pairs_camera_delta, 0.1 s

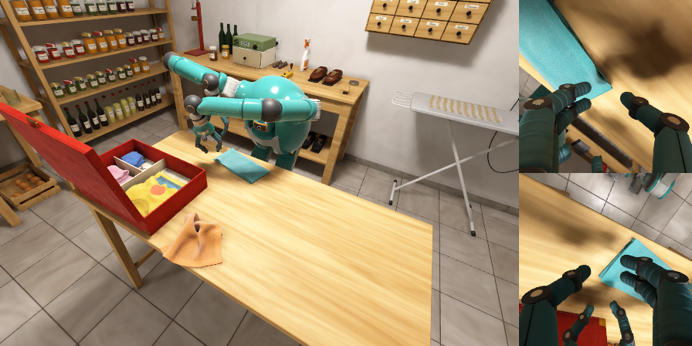R -205 -201 1198, 4 85 52, 100 -2 -4, 36, tips 0 -27 145, 12 26 147, -12 26 147. L -220 -111 1123, 17 67 72, -97 24 0, 36, tips 0 27 146, 12 -26 147, -12 -26 147. Base. Camera 714, 5 -78 -63

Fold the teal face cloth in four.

R: position x=+9 y=+5 z=+4 rotation rx=-0.1 ry=+5.3 rz=+3.7 grip=+1 thumb thumb_x=+0 thumb_y=+0 thumb_z=+0 index index_x=+0 index_y=+0 index_z=+0 middle middle_x=+0 middle_y=+0 middle_z=+0 | L: position x=+2 y=-1 z=+5 rotation rx=-0.3 ry=+5.5 rz=+5.9 grip=+1 thumb thumb_x=+0 thumb_y=+0 thumb_z=+0 index index_x=+0 index_y=+0 index_z=+0 middle middle_x=+0 middle_y=+0 middle_z=+0 | base forward=+0 left=+0 turn_left=+0.0
